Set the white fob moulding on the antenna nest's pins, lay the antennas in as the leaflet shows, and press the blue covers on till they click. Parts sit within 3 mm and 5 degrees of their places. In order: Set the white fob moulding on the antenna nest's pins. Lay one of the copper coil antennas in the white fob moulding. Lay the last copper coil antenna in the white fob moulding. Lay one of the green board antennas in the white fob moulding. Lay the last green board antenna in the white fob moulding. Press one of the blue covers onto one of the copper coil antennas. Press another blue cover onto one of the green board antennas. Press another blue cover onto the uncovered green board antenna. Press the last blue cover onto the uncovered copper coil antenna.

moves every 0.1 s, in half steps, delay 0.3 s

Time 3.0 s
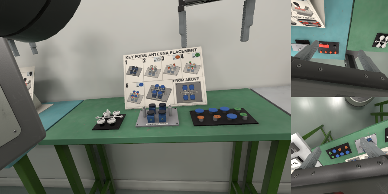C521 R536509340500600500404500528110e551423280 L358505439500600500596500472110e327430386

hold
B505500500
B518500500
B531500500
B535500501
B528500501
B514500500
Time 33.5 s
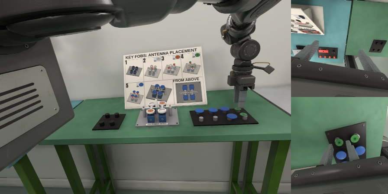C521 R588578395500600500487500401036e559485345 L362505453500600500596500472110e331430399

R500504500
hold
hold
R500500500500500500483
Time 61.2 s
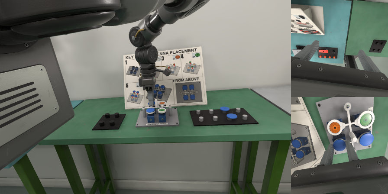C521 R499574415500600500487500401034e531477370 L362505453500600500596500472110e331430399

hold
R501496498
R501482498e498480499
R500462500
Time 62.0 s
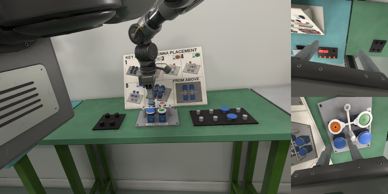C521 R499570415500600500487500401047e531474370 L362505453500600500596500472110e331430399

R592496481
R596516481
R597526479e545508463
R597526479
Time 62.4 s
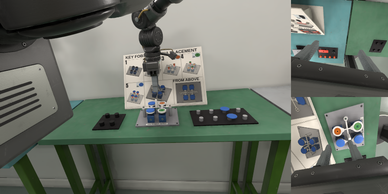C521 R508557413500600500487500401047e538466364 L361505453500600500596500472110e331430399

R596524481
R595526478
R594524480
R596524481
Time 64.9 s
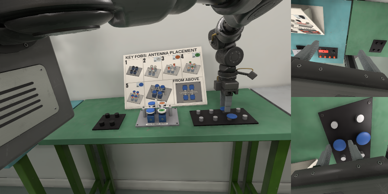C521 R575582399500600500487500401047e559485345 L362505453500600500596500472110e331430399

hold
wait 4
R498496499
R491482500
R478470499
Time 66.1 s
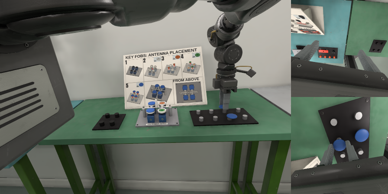C521 R573579399500600500487500401034e559483344 L362505453500600500596500472110e331430399

R396484495
R396484495e485484519
R394484496
R393486493
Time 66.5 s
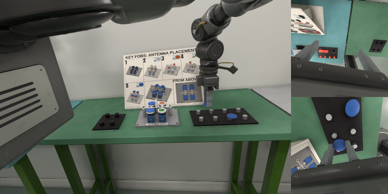C521 R554574397500600501487501401034e561480342 L362505453500600500596500472110e331430399

R396488492
R398488496
R403494496
R417502494e461490540
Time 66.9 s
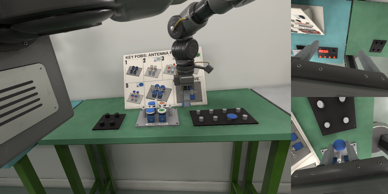C521 R532571396500600501487501401034e557477347 L362505453500600500596500472110e331430399

R447514497e468488531
R476520499e482496517
hold
R501506498
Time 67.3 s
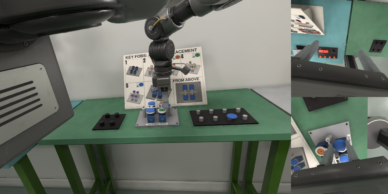C521 R512570395500600500487500401034e550476355 L362505453500600500596500472110e331430399

R503502499
hold
hold
R500502500
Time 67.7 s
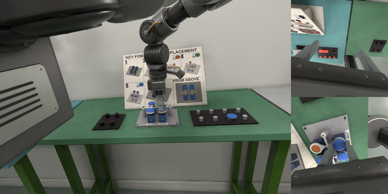C521 R509572395500600500487500401034e548476357 L362505453500600500596500472110e331430399

R502506501
R503510499
R503510499
R500510500
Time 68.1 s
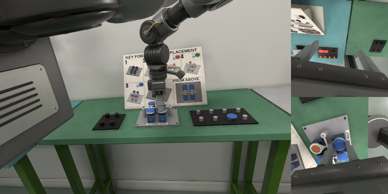C521 R509573395500600500487500401034e548476357 L362505453500600500596500472110e331430399

R500512500
hold
R500510500
R500506500
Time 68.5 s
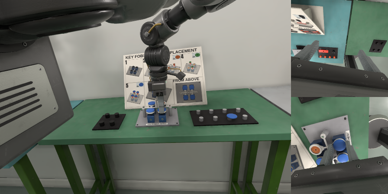C521 R509574395500600500487500401034e548477357 L362504453500600500596500472110e331430399

R500500500
hold
hold
hold
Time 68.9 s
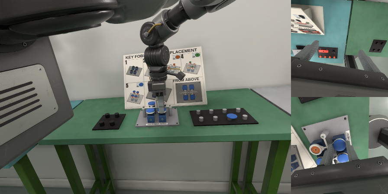C521 R509574395500600500487500401034e548477357 L362505453500600500596500472110e331430399

R500498500500500500515
R502498501500500500513
hold
R500500500
R501492498
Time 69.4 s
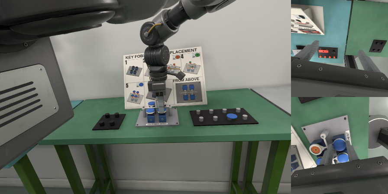C521 R509573395500600500487500401042e548477357 L362505453500600500596500472110e331430399

R506476497
R528470494
R556478489
R581490484
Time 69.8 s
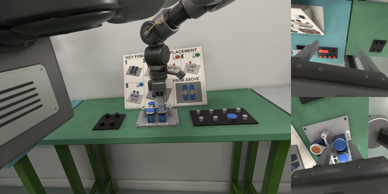C521 R509572395500600500487500401047e548477357 L362505453500600500596500472110e331430399

R594502480
R599508480e543500446
R598510482e536496449
R595508483
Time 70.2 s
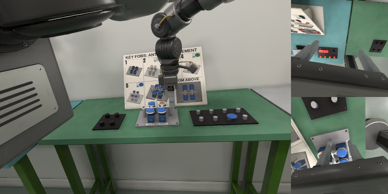C521 R522568393500600500487500401047e554474350 L362505453500600500596500472110e331430399

R596510481
R594510482
R596510481
R598510482
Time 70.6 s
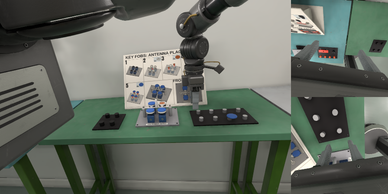C521 R543570389500600500487500401047e562474339 L362505453500600500596500472110e331430399

R594512482
R580516486
R558522488e503508495
R536520492
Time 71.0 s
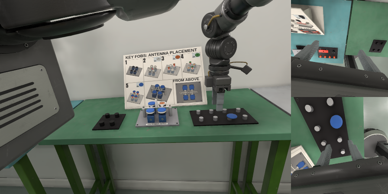C521 R563573385499600500487500401047e567476331 L362505453500600500596500472110e331430399

hold
hold
hold
R500500500
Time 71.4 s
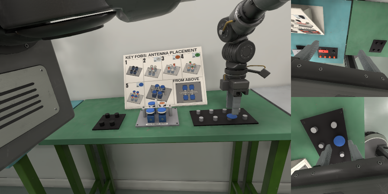C521 R574577382499600500487500401047e568478328 L362505453500600500596500472110e331430399

R500502500
R500510500
R500520500
R500526500
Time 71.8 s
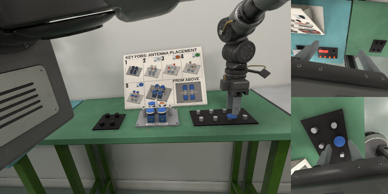C521 R574577382500600500487500401047e568478328 L362505453500600500596500472110e331430399

R500524500
R500514500
hold
hold
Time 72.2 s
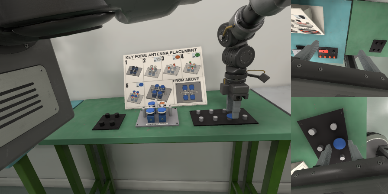C521 R575581382500600500487500401047e568480329 L362505453500600500596500472110e331430399

R500498500500500500477
R500500500
hold
hold
R497498501
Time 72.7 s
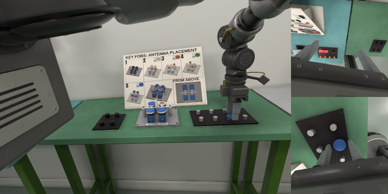C521 R575582382500600500487500401044e568482330 L362505453500600500596500472110e331430399

R488486505
R473474513
R445470527
R419474536
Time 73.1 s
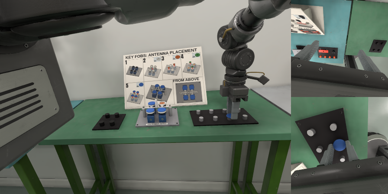C521 R574582383500600500487500401034e568482330 L362505453500600500596500472110e331430399

R406476545
R402480548e466482555
R402482548e463486557
R403480546e462492555
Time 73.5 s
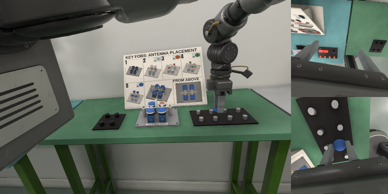C521 R561576389500600500487500401034e566479333 L362505453500600500596500472110e331430399

R401480545e457490556
R400480547
R400480547
R403484546
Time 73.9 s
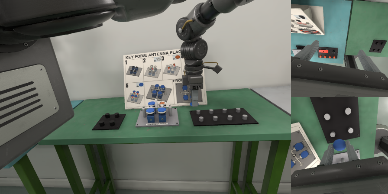C521 R540572399500600500487500401034e558476345 L362505453500600500596500472110e331430399

R409494542
R421506537
R452520522
R479526509
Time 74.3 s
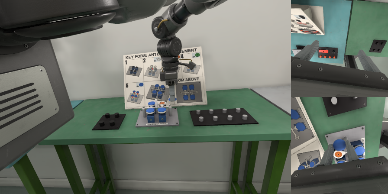C521 R520568409500600500487500401034e547475358 L362505453500600500596500472110e331430399

R497518501
hold
hold
hold
